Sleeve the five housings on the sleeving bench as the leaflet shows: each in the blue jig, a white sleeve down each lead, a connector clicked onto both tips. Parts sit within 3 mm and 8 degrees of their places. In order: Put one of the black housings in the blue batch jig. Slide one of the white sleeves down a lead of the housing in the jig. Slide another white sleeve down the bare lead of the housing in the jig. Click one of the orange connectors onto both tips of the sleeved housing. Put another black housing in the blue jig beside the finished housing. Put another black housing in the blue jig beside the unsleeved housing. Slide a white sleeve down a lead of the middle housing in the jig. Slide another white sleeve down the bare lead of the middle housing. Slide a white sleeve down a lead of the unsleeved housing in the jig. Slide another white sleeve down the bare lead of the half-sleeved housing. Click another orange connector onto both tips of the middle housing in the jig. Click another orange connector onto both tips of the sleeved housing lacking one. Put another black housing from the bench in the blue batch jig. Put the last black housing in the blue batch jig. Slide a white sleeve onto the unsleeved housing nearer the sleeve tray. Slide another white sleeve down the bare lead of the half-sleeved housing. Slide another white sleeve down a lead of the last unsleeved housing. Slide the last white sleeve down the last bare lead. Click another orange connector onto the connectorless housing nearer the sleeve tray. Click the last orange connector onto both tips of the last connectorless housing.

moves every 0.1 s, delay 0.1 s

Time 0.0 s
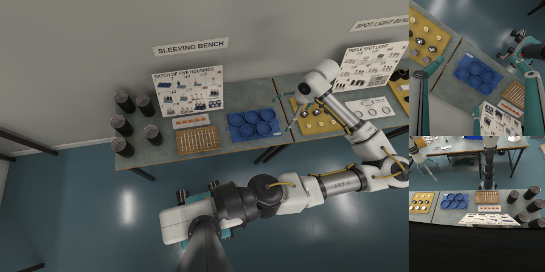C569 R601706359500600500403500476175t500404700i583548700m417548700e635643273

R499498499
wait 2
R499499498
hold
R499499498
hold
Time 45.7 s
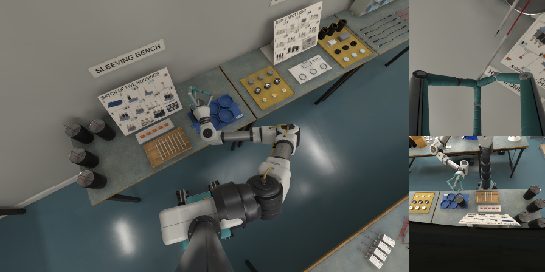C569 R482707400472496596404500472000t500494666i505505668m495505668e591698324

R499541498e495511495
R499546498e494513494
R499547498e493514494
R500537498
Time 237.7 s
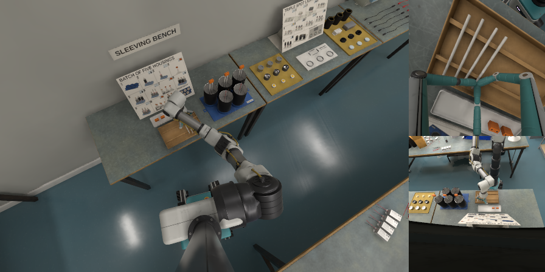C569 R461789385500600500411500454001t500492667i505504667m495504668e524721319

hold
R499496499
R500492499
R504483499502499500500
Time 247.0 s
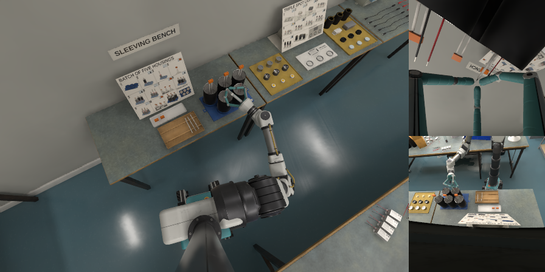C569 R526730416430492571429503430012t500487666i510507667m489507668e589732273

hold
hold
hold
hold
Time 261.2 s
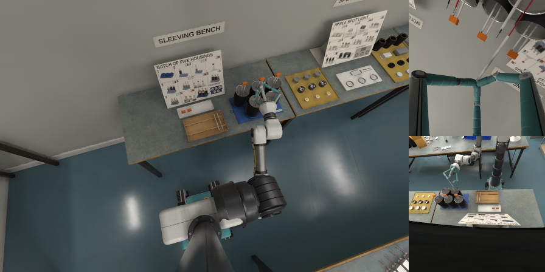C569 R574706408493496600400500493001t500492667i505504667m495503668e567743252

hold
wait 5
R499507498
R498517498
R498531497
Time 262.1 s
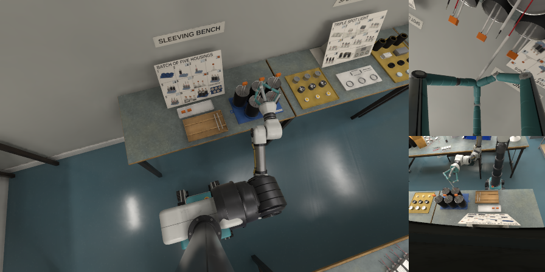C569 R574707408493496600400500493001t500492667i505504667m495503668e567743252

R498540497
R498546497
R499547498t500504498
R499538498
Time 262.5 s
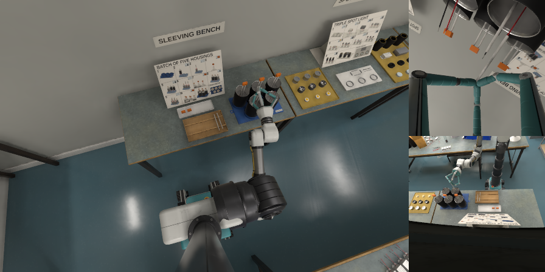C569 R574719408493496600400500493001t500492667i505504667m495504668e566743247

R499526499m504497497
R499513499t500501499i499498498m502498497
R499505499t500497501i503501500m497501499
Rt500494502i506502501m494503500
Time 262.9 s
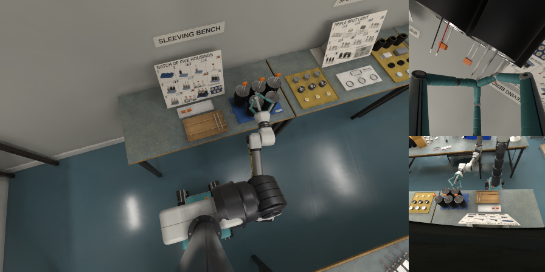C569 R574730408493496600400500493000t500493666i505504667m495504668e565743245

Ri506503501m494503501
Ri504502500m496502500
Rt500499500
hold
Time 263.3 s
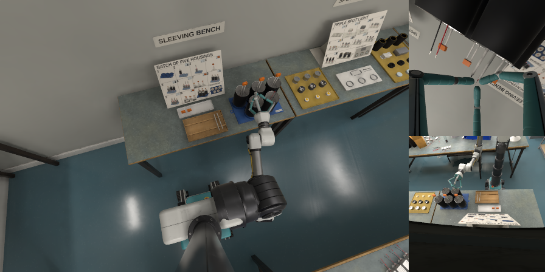C569 R574731407493496600400500493013t500487668i511507668m489507668e565743245

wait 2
R499498496
R498498494499500500500t500499500i501501500m499500500
R494500490494499500500e498500493
R489503488488499499500t500499500e497500494
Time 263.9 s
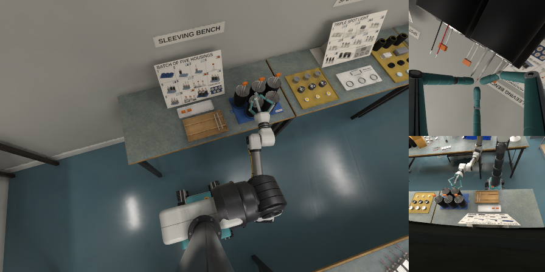C569 R574730406493497600400500493015t500486668i512507667m488507667e565743244

R480508488479497498500e498500500
R472513490470496496500
R464518493463495495500
R459523495458495494500
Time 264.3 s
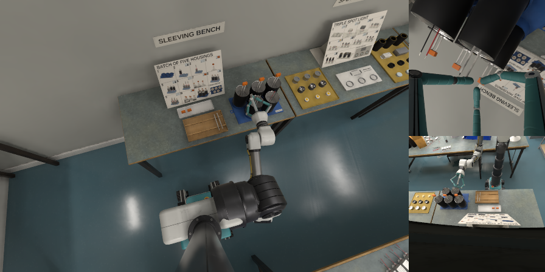C569 R567736403490522597401500489016t500485668i512508667m488507667e564743244

R454528495455495494500e517496569
R449532496454495493500e510493582
R443538496454494492500e496490590
R438543496454494491500e482487591
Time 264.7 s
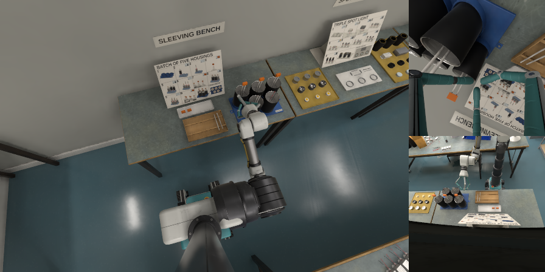C569 R550749401488566574401500484016t500485668i512508667m487507667e568743263

R434546495455494490500e467483588
R432547495457495490500e456480581
R435547496462495491500e451478569
R441547496467495492500e451478557
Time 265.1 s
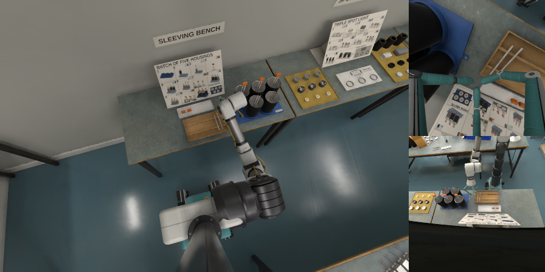C569 R529767397493595531403500477016t500485668i512508667m488507667e559738292

R454543496475496494500
R468537497482497495500
R482528497490499497500
R492518498
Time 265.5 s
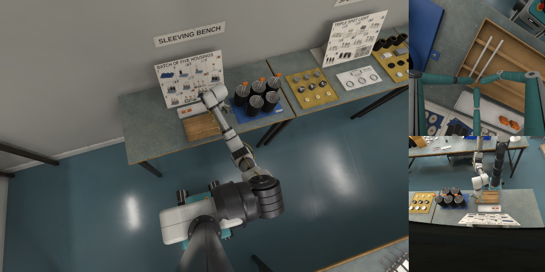C569 R515782394500600502404500473016t500485668i512508667m488507667e545732307

R497510498
hold
hold
hold
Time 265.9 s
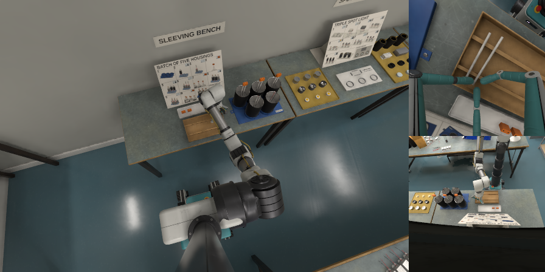C569 R514786394500600500404500473016t500485668i512508667m488507667e543731309

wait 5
R500501499
R500505499
R500508499
R500508499
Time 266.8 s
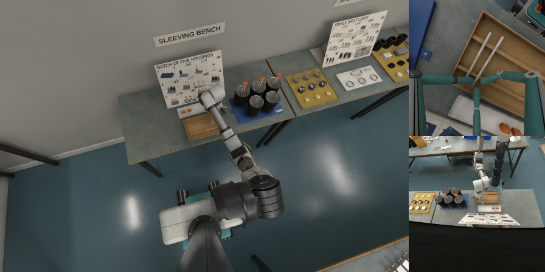C569 R514787394500600500404500473016t500485668i512508667m488507667e543731308

R500505499
hold
hold
Rt500503500i498498500m502499500
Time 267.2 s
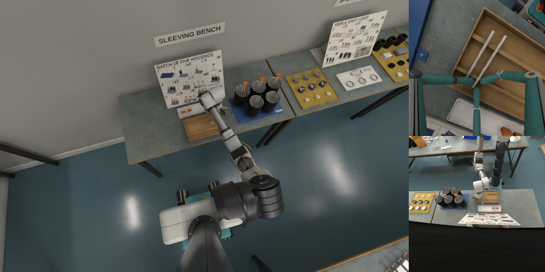C569 R514789394500600500404500473016t500486668i512508667m488507667e543731308

Rt500505500i496497500m504498500
R499499499t500505500m504498500
Rt500505500i496498500m504498500
Rt500505500i496498500m504498500
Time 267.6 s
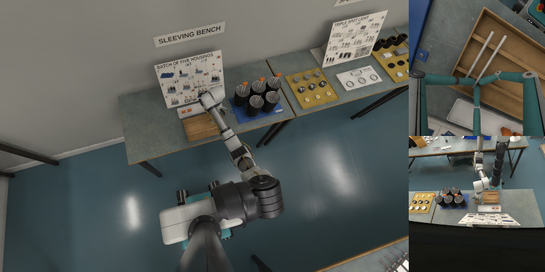C569 R514789394500600500404500473008t500490668i509505667m491505667e543731308

Rt500500499i496498500m504497500
Rt500499499i496497500m504497499
Ri496497500m504496499
Rt500502499i500499499m501499498
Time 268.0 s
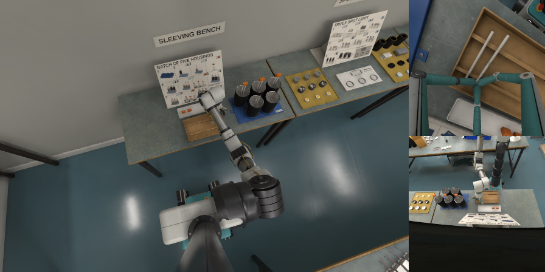C569 R514789394500600500404500473003t500490668i505504667m494504668e543731308

Rt500505498i497498498m504498497
Rt500506497i497497497m505497496
hold
hold
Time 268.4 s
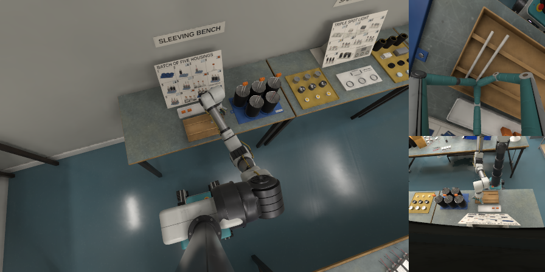C569 R514789394500600500404500473001t500492667i505504667m495504668e543731308

R500496499t500503499
R500491499
R504482499502499501500
R509473500505499502500
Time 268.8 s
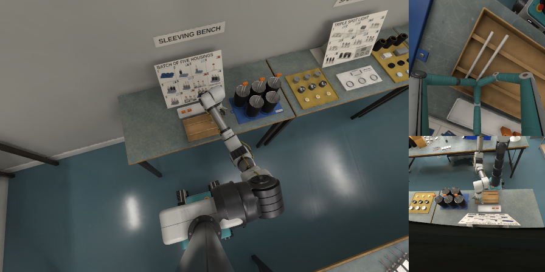C569 R514789394500600500404500473001t500492666i505504667m495504668e543731308

R519461501510498503500
R528451502516497505500
R539442503521496507500e539510475
R547438504525495508500e544510470
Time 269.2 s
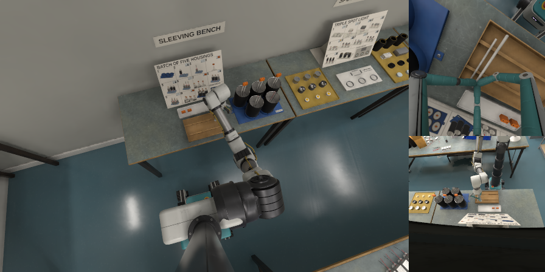C569 R519777395497599510404500471001t500492666i505504667m495504668e550733305

R552436505527495509500e545508468
R553435506527495509500e545505467
R553435506527495510500e541503467
R553436506528495511500e537501468
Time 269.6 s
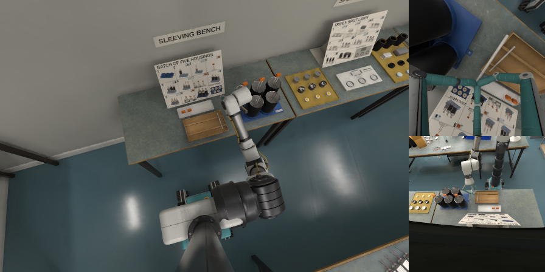C569 R535756399485591538406499466001t500492666i505504667m495504668e564736294

R553437507528495511500e531501469
R553437507528495511500e526500472
R553437508527495512500e522499477
R552437508527495512500e518498482
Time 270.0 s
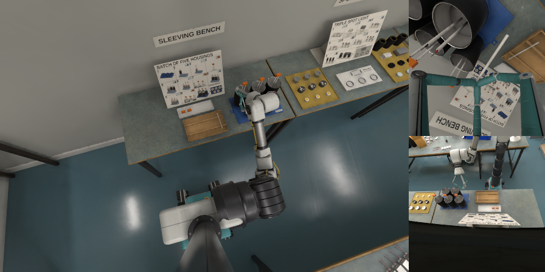C569 R552734404472572563408499460001t500492666i505504667m495504668e574736284

R553438508527495513500e514497489
R554440509527495513500e512496495
R557448510527495514500e510496500
R561458512527495515500e509495505
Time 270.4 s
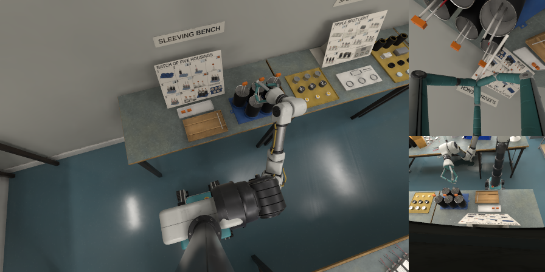C569 R569711408459544579411500454000t500492666i505504667m495504668e580735280

R564474513526495515500e507494510
R564487513524495514500e506492516
R555499511519496511500
R543505509515498508500
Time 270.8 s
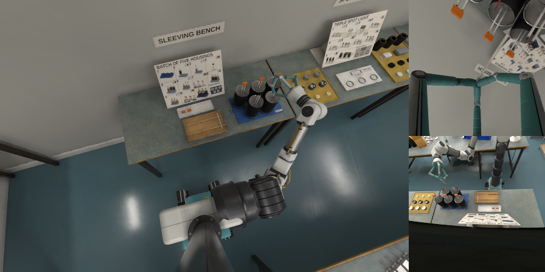C569 R589699413448512585415499448000t500492666i505504667m495504668e582733282

R525507505509499505500
R512506502
hold
hold
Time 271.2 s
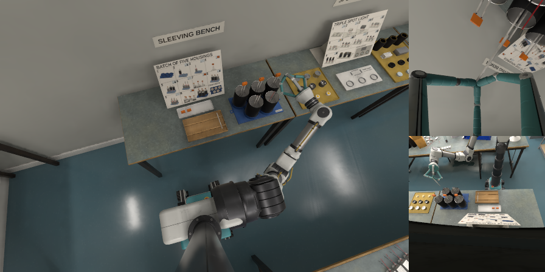C569 R600700415446496584416500446000t500492666i505504667m495504668e583731286

hold
hold
hold
R499499498
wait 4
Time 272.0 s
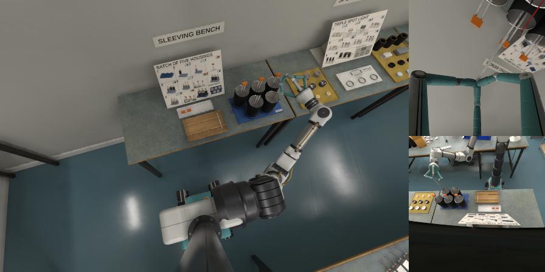C569 R600701415446496584416500446000t500492666i505504667m495504668e583732286

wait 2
R499498498501500501500
R499499497502500501500
R498500496503500502500
R498501495504500502500
R498501495504500502500
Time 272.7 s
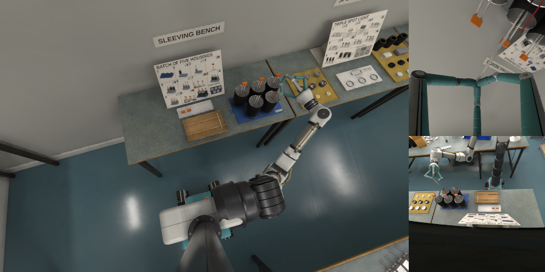C569 R600701415446494584416500446000t500492666i505504667m495504668e582732286

R499502496
hold
hold
hold
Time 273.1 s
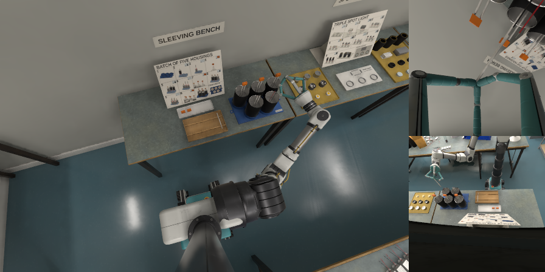C569 R600702414447491584416500446000t500492666i505504667m495504668e580733286

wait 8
R500500498
R500502498
R500505498
R499507498
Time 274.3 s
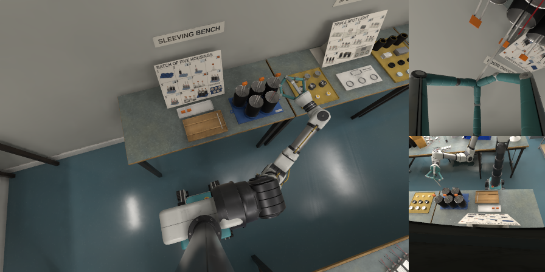C569 R601702414446491584416500446000t500492666i505504667m495504668e580733285

R499507498
R499506499
R499504499
hold
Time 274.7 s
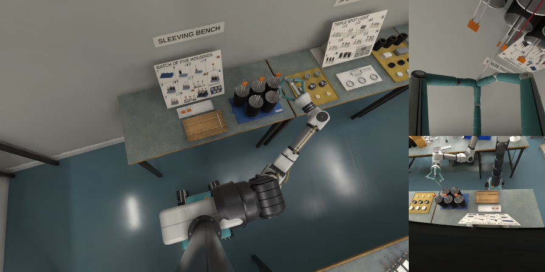C569 R601705414446491584416500446000t500492666i505504667m495504668e579733285

hold
hold
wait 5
R499506498
R499516498
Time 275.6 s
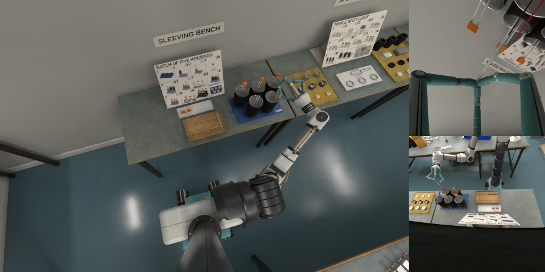C569 R601706414446491584416500446000t500492666i505504667m495504668e579734285

R499531499
R498540499
R498546499
R499545498
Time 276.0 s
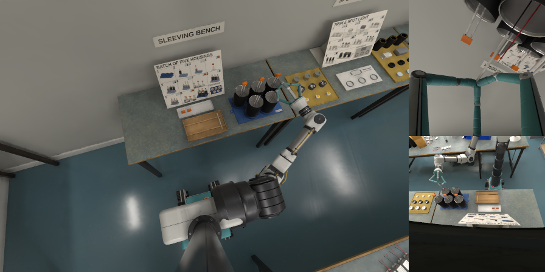C569 R601716414446490584416500446000t500492666i505504667m495504668e578734284

R499537498
R499526498m504497497
R499513499t500501499i499498498m501498498
Rt500497500i503501499m497501499
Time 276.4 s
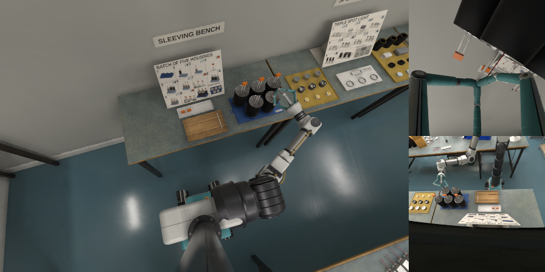C569 R600729414446490584416500446001t500492666i505504667m495504668e576735284

Rt500495501i506503500m494503500
Rt500495501i506503501m494503500
Rt500497501
hold
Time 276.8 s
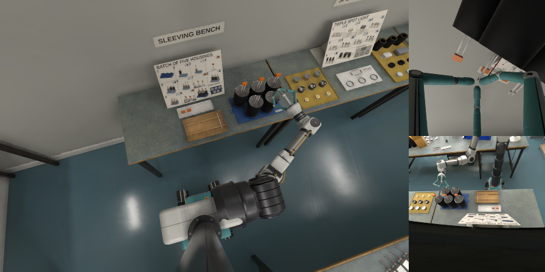C569 R601730414446491584416500446013t500487667i511507667m489507667e576735284

hold
hold
R500497496
R500496493499500499500t500499500i501500500m498500500
R495493486495501497500
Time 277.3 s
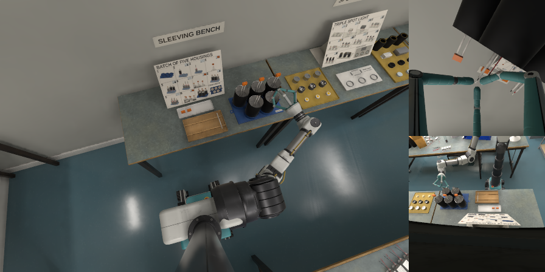C569 R601730414447491584416500446014t500486668i512507668m489507667e576735284

R486490479490502493500
R471485470482503489500
R457479464475505485500e499510454
R443474460469506482500e504505460
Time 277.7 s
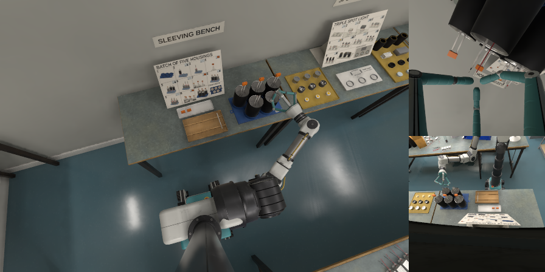C569 R595728407448507585414500448017t500485668i513507668m487507667e575738276

R434472460465507480500e511498477
R430477463464507481500e519492499
R431486469464508482500e522487521
R434505479466508484500e518486537
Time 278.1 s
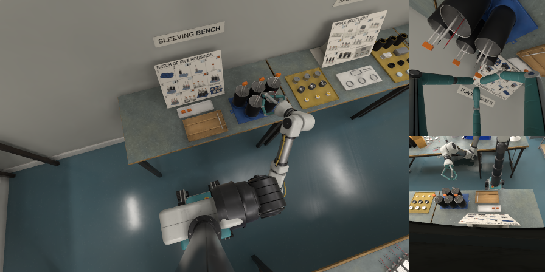C569 R575723394461551577411500455017t500485668i513507668m487507667e577739266

R437523490468507485500e510486547
R440542500470506487500e498489550
R442553508471505488500e486491551
R442560512472505489500e474493551
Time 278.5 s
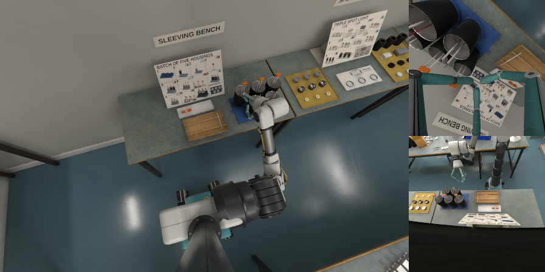C569 R555734390478581555407500463017t500485668i513507668m487507667e581735279

R442563514473504490500e465494550
R441565514474504491500e458495547
R442565514475504491500e453493545
R446564513477504492500e451491541
